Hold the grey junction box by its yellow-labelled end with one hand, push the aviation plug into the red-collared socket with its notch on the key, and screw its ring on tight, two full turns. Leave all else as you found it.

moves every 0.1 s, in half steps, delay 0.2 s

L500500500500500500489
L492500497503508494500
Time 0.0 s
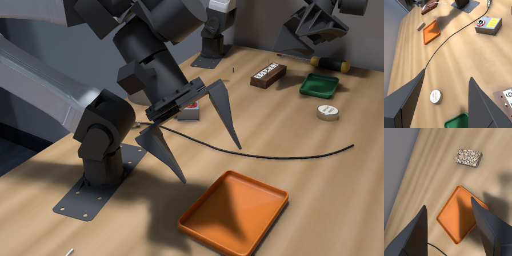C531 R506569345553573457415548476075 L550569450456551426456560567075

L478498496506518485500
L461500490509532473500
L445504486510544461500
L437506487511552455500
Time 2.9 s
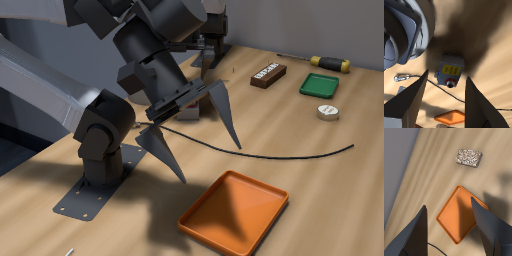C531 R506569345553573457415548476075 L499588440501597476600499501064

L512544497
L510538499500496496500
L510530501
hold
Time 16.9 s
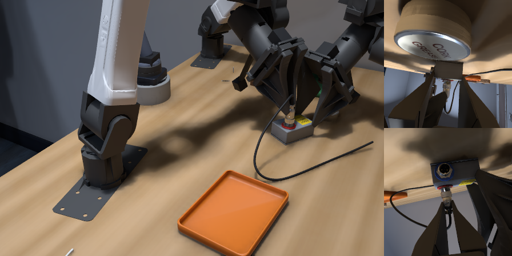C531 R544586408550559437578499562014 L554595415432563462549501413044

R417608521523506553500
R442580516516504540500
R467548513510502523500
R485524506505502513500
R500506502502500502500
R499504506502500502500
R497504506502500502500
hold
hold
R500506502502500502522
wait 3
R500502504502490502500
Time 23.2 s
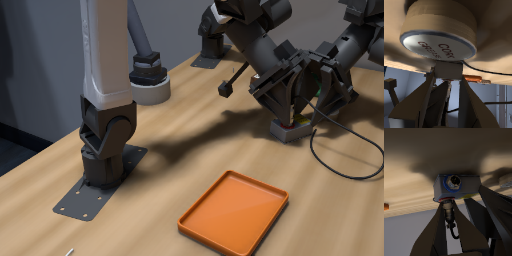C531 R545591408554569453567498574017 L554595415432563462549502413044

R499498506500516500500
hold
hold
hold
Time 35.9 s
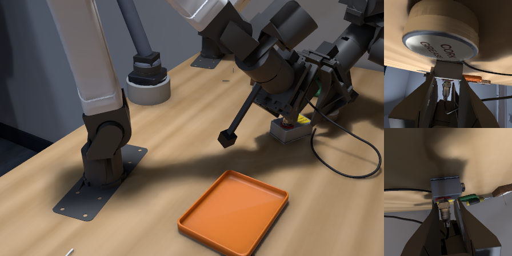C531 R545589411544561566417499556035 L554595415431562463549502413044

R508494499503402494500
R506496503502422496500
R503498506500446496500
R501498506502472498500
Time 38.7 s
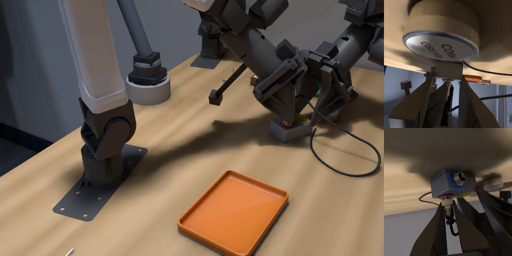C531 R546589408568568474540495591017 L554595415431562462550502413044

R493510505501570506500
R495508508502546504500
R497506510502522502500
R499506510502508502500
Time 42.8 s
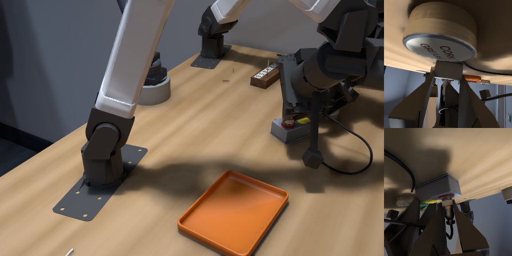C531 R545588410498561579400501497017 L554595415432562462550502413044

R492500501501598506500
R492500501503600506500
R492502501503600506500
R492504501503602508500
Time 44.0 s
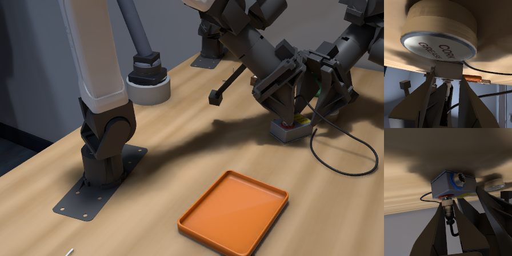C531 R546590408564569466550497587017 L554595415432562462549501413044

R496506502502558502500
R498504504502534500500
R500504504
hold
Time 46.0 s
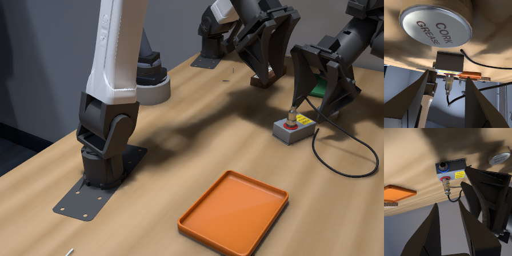C531 R536574420542571444581499559035 L554589415432562462549501413064

L502452498498498500500
L502476500502498502500
L502484500
hold
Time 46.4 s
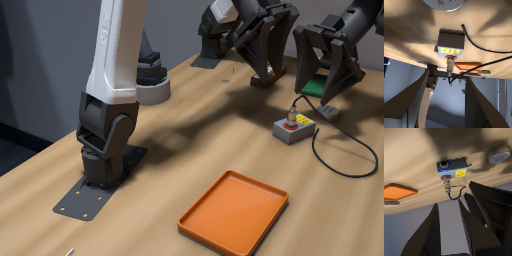C531 R536573420542571443581499559035 L554581415432562462549500413064

hold
hold
hold
hold
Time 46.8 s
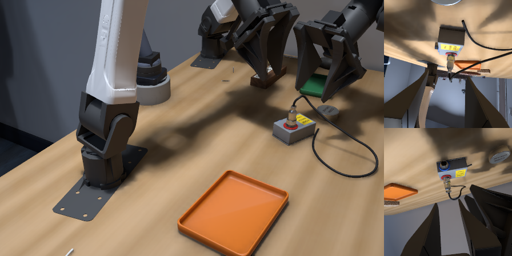C531 R536573420542571443581499559035 L554580415432562462549500413064

hold
hold
hold
hold
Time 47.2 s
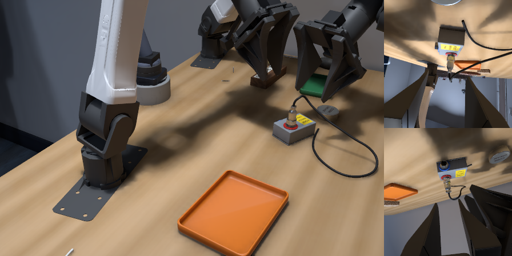C531 R536573420542571443581499559035 L554580415432562462549500413064

done
